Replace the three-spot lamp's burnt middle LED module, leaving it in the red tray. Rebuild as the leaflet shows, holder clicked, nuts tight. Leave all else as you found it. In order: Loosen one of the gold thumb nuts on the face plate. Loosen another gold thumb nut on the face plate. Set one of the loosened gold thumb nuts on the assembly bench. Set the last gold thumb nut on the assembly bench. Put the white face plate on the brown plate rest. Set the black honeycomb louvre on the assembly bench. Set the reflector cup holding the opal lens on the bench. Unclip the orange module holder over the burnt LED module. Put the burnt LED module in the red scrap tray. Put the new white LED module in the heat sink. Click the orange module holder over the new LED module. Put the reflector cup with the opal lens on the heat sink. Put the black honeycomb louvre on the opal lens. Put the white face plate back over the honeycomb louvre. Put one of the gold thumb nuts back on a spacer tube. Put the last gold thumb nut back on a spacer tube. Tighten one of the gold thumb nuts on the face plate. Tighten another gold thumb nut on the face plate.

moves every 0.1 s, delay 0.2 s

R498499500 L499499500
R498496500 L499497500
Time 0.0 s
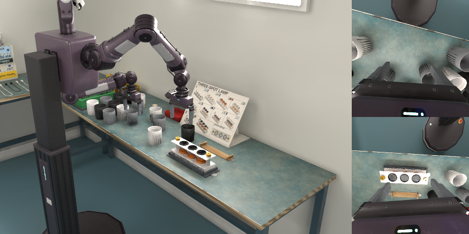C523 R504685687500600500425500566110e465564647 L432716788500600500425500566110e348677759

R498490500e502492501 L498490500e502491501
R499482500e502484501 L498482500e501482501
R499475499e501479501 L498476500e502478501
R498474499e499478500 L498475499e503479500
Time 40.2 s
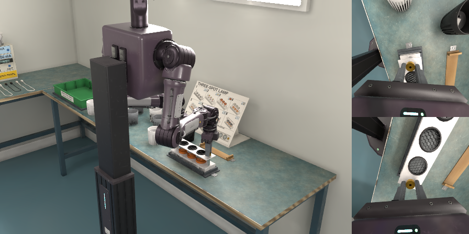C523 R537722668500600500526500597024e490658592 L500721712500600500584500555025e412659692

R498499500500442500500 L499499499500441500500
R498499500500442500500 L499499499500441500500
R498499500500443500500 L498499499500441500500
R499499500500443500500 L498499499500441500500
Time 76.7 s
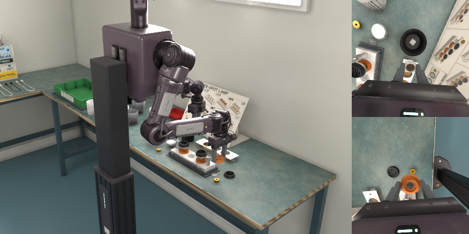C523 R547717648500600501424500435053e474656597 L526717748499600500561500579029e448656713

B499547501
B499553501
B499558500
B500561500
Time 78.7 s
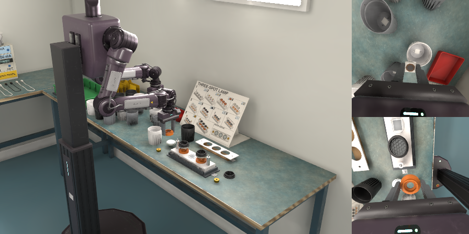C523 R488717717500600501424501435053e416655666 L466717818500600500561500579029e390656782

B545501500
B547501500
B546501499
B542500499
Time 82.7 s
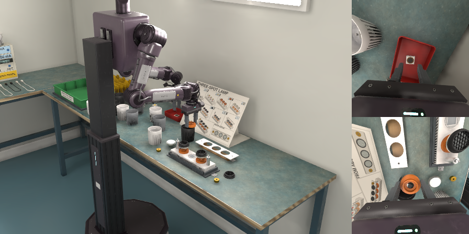C523 R519717744500600500424500435053e446655692 L499730842500600500561500579038e419654814

L481482522500503500500
L472490533500504501500
L466495540500505501500
L464498542500505500500
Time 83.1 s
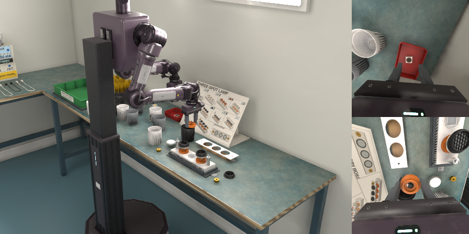C523 R519717743500600500424500435053e447655692 L494718848501600500563499578044e418656810

L465499542500505500500
L464499542500505500500
L465499541500505500500
L465499540500505500500
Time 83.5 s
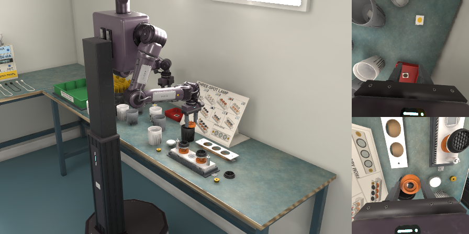C523 R519717744500600500424500435053e447655692 L479717867500600500569500573044e415655815

L468499538500505500500
L474499529500504500500
L483499519
L491498509
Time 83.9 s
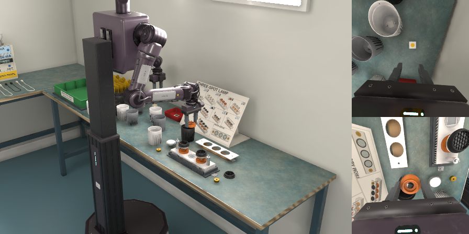C523 R519717744500600500424500435053e446655692 L465717885500600499574500567044e410652825

hold
hold
hold
hold
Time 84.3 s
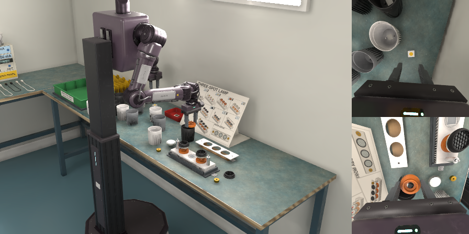C523 R519717744500600500424500435053e447655692 L460717891501600499575500566044e409650828

hold
L500499498
hold
L500499498
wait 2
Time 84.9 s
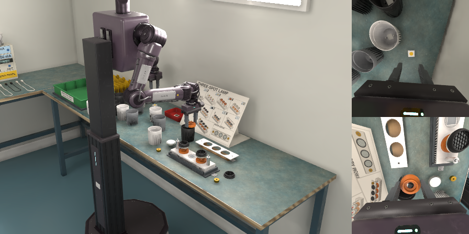C523 R519717744500600500424500435053e447655692 L460717890500600499575500566044e409651828

L499505501500498500500
L499513502500495500500
L499524502500491500500
L499532502500489500500
L499534501501493500500
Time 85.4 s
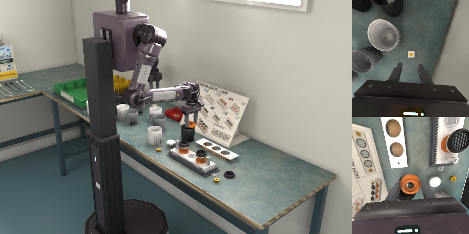C523 R519717744500600500424500435053e447655692 L460720891500600499573500568044e407650829

L500532499
L500525499
L500515499
L500506499
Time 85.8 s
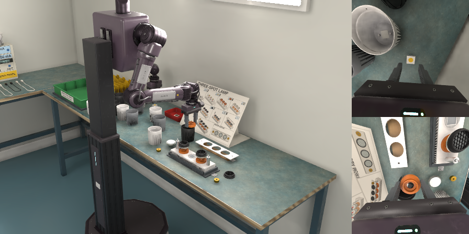C523 R519717744500600500424500435053e446655692 L460735891500600499565501576044e406648832

L499501499
hold
hold
L500505499
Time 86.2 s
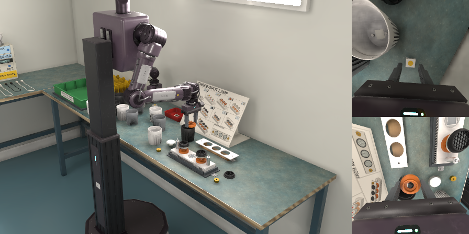C523 R519717744500600500424500435053e446655692 L460740892500600500566500575044e407648833

L500512499
L501513498
L500510498
L500505499
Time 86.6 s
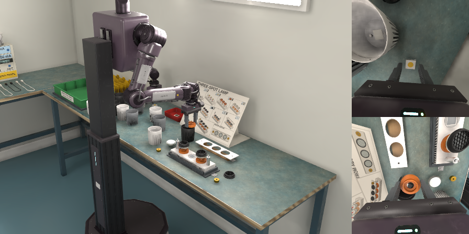C523 R519717744500600500424500435053e446655692 L460742892500600500566500576044e408647834

hold
hold
L499499498500500500477
hold
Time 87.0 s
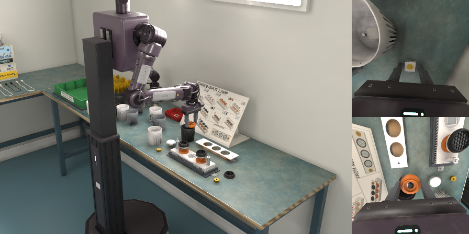C523 R519717744500600500424500435053e446655692 L460746892500600500566500575044e410646835

hold
hold
hold
hold
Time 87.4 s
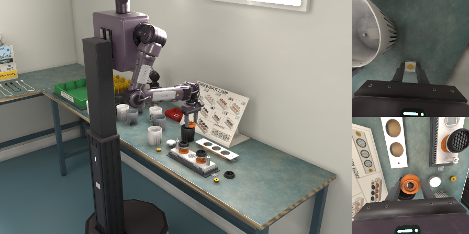C523 R519717744500600500424500435053e446655692 L460746892500600500566500575031e410646835

L499497499
L499489499
L500479499500500500490
L500465498
L500455498e494508489
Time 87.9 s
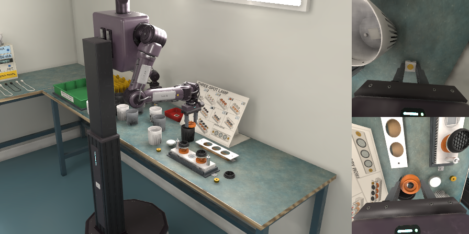C523 R519717744500600500424500435053e447655692 L460744892500600500566500576029e409647834

L500455497
L501463494
L503472486
L507480475500501500500
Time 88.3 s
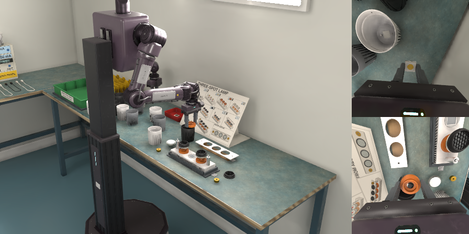C523 R519717744500600500424500435053e446656692 L460727891501600500566500575029e406650830

L510488461500502500500
L513493450500502501500
L515497445499502501500
L516499445499502500500
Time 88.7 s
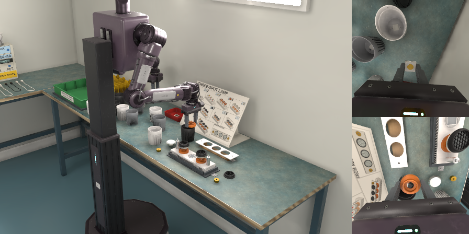C523 R519717744500600500424500435053e447656692 L463718882501600500567499574029e409655820

L515500446500502500500
L514500446500502500500
L514500446499502500500
L515499446499502500500
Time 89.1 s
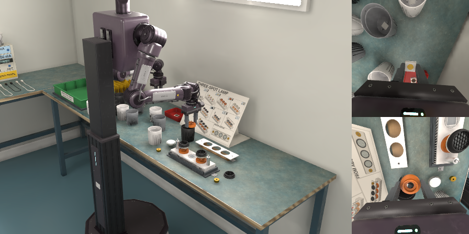C523 R519717743500600500424500435053e447656692 L469717858500600500569500573029e409659803

L515499447500502500500
L515500447500503500500
L514500447
L514500446499502499500
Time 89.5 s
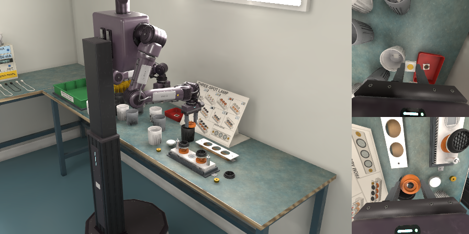C523 R519717744500600500424500435053e447656692 L476717834500600500571500570029e405660793

L514500446499502499500
L514500447500502500500
L514499449500503500500
L513499452
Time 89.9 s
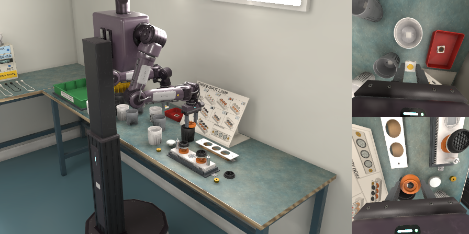C523 R519717743500600500424500435053e447656692 L482717810500600500573500568029e402661789

L510500462499501500500
L506500474499501500500
L502499487
hold
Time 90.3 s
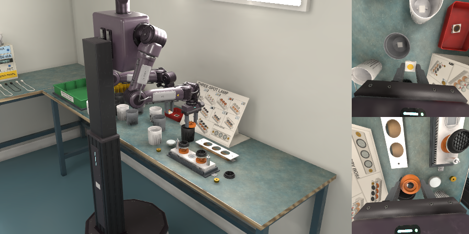C523 R519717743500600500424500435053e447656692 L488717790500600500575500566029e404660790

hold
hold
hold
hold
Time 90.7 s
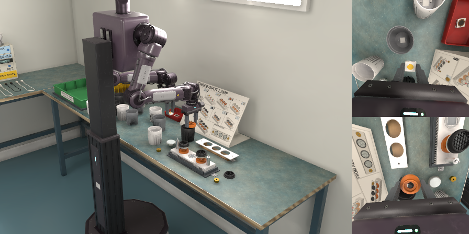C523 R519717743500600500424500435053e447656692 L489717787500600500576500565029e405660789

hold
L499500501
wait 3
B499498500
B497493500
B494484500
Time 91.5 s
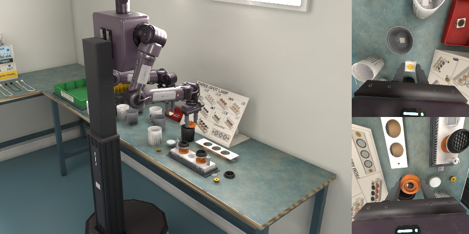C523 R519717743500600500424500435053e447656692 L489717787500600499576501565029e405660789

B490476500
R501500496 L500499496501500500500 B486468500
B483461500
B481455500
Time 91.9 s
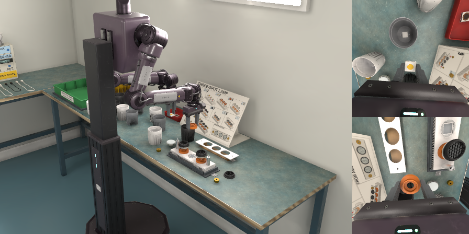C523 R521717736500600500424500435053e449656685 L491717780500600499576501565029e407660783

B479450500
B477446500
B475442500
B475440500
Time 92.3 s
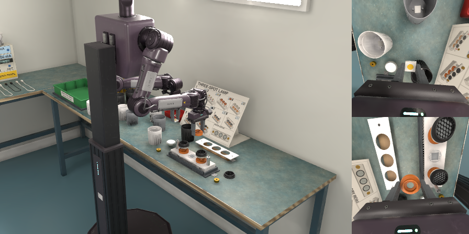C523 R528717714500600500424500435053e455656665 L498717758500600500576500565029e412660763

B474439500
B474440500
B475441500
B476444500
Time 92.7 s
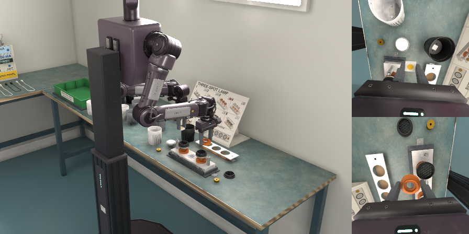C523 R537717686500600500424500435053e463656638 L506717730500600500576500565029e421660736

B477447500
B480452500
B482457500
B485464500
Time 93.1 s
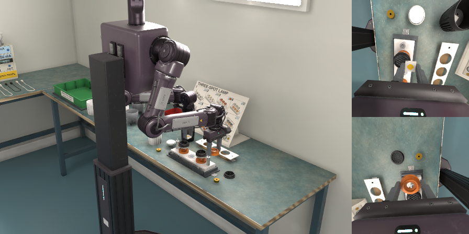C523 R544717661500600501424500435053e471656612 L514717704500600500576500565029e429660710

B488471500
B491479500
B494487500
hold
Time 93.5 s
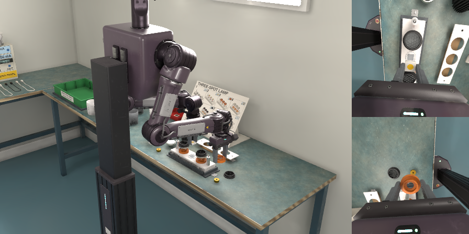C523 R549717645500600501424500435053e477656595 L519717689500600500576500565029e434660693

hold
hold
hold
hold
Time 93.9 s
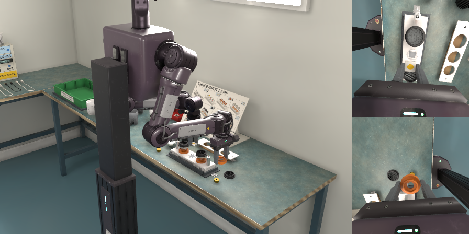C523 R550717644500600500424500435053e478656592 L519717687500600500576500565029e435660689

hold
hold
hold
hold
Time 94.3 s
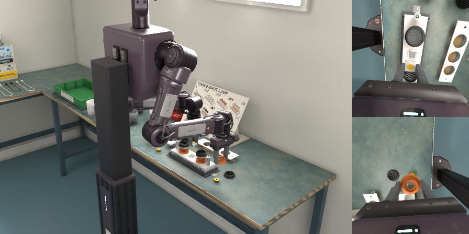C523 R550717643500600500424500435053e477656592 L519717687500600500576500565029e435660690

L498502505
L497507508
L496515508
L497521505
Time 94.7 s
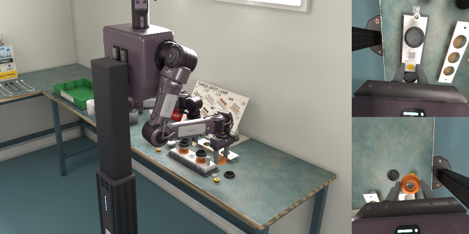C523 R550717643500600500424500435053e477656592 L519718688500600500576500566029e435660690

L498521503
L499515501
L499508500
hold
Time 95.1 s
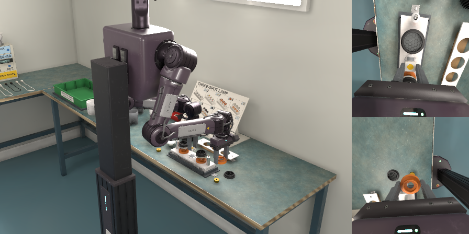C523 R550717643500600500424500435053e477656592 L519727690500600500576500566029e435660697

hold
hold
L499506499
L499513499
L499515499
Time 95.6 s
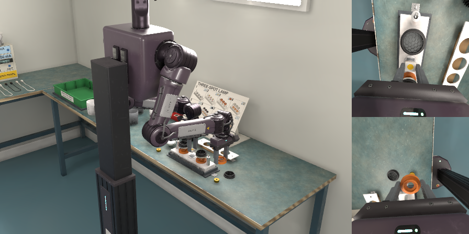C523 R550717643500600500424500435053e477656592 L519728690500600500576500565029e435660699

L500514499
L500511499
L499507500
hold
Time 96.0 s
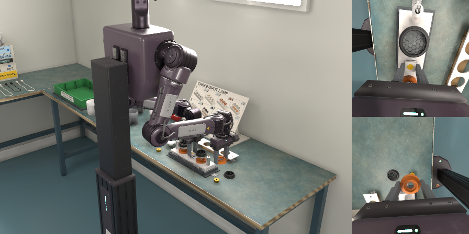C523 R550717643500600500424500435053e477656592 L519734690500600500576500566029e436660703

L498502499
hold
hold
L498502499500500500515
hold
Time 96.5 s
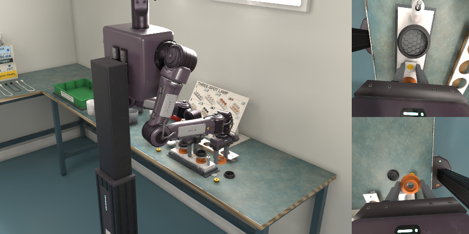C523 R550717643500600500424500435053e477656592 L519736690500600500576500565029e437659704

hold
hold
hold
hold
L499495499
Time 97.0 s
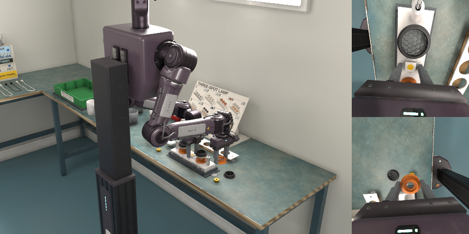C523 R550717643500600500424500435053e477656592 L519736690500600500576500566044e437659704

L499486499
L499475500
L499468500
R496499503 L496468504500501500527
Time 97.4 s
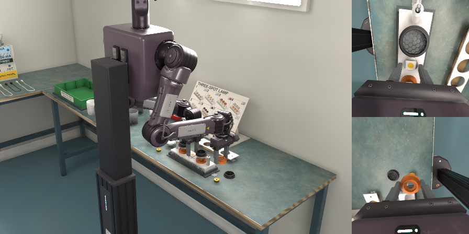C523 R550717643500600500424500435053e477656592 L519732690500600500576500565044e436660703

R491500510 L493474510
R485500521 L487482520
R479499531 L480489531
R474499538 L475494539500499501500
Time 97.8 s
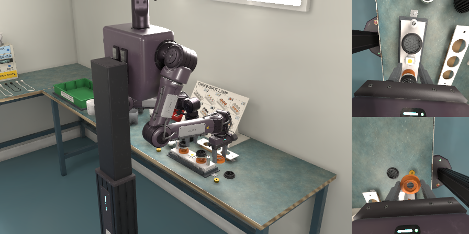C523 R547717646500600500424500435053e478656591 L517720693501600500576500565044e433661693

R472499541 L473497543
R471500541 L472499544
R471499541 L472500544501500500500
R471500541 L472501544
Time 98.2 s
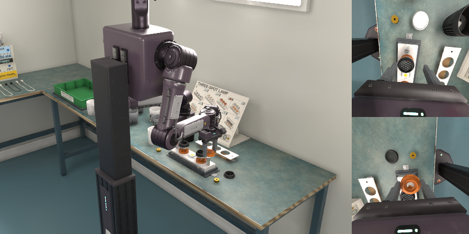C523 R537717663500600500424500435053e487657588 L507717710500600499576501566071e429661686

R471500541 L473502543
R474503538 L477507536
R478507532 L483512527
R483511522 L489518517
